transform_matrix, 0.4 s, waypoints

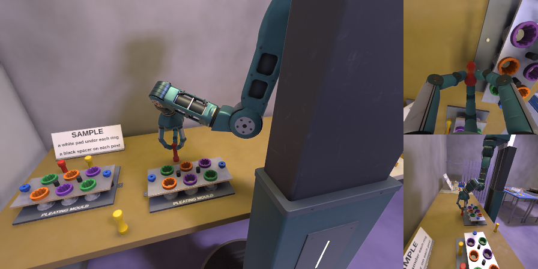R 312 259 106, 1 0 -100, -96 28 -1, 18, tips 0 -18 152, 15 9 152, -15 8 152. Base. Camera -341 284 511, 85 -18 -49, -23 -97 -3
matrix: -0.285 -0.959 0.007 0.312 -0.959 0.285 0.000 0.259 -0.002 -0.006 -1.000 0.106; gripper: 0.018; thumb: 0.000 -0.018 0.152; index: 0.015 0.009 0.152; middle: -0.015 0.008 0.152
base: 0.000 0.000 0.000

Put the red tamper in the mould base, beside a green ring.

matrix: -0.285 -0.959 -0.003 0.283 -0.959 0.285 0.002 0.277 -0.002 0.003 -1.000 0.105; gripper: 0.004; thumb: 0.000 0.000 0.143; index: -0.007 -0.005 0.138; middle: 0.006 -0.004 0.138
